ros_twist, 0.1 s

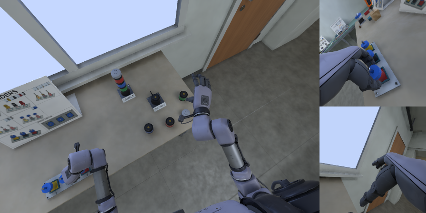R 456 -266 1124, 72 -13 -68, 57 -46 68, 96, tips 15 -12 123, 26 105 124, 5 106 125, -16 106 122, -40 102 103. L 308 389 914, 0 0 -100, 20 -98 0, 52, tips 15 -13 124, 24 -80 125, 5 -80 125, -11 -40 66, -27 -37 59. Base. Camera 213 -19 1685, 34 -12 -93, -34 -94 0

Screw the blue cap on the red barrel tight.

right_twist: {linear: {x: 0.000, y: 0.000, z: 0.000}, angular: {x: 0.00, y: 0.00, z: 0.00}}
right_gripper: {position: 0.096}
right_thumb: {thumb_x: 0.000, thumb_y: 0.000, thumb_z: 0.000}
right_index: {index_x: 0.000, index_y: 0.000, index_z: 0.000}
right_middle: {middle_x: 0.000, middle_y: 0.000, middle_z: 0.000}
right_ring: {ring_x: 0.000, ring_y: 0.000, ring_z: 0.000}
right_little: {little_x: 0.000, little_y: 0.000, little_z: 0.000}
left_twist: {linear: {x: 0.000, y: 0.000, z: 0.000}, angular: {x: 0.00, y: 0.00, z: 0.00}}
left_gripper: {position: 0.051}
left_thumb: {thumb_x: -0.007, thumb_y: -0.013, thumb_z: 0.000}
left_index: {index_x: -0.004, index_y: 0.011, index_z: 0.000}
left_middle: {middle_x: 0.000, middle_y: 0.000, middle_z: 0.000}
left_ring: {ring_x: 0.000, ring_y: 0.000, ring_z: 0.000}
left_little: {little_x: 0.000, little_y: 0.000, little_z: 0.000}
cmd_vel: {linear: {x: 0.000, y: 0.000}, angular: {z: 0.00}}
